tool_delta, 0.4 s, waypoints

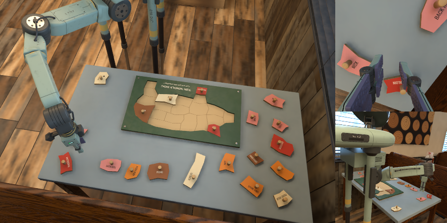R -354 993 432, 1 100 1, 28 0 -96, 28. Base. Camera 1069, 0 86 51, 100 0 0

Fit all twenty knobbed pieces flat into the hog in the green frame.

R420529511499498514500 B500500500
